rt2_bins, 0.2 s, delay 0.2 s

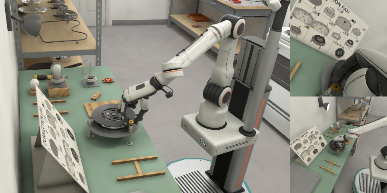R 580 48 131, 6 -7 -100, 91 -41 8, 17, tips 22 46 176, 34 85 178, 9 84 178, -14 57 92, -30 56 84. Base. Camera 1146 1112 919, -44 -76 -48, -88 47 8

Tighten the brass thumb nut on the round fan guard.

0 128 128 128 129 126 103 255 127 124 130 128 129 129 128 129 129 128 128 126 128 128 127 128 128 128
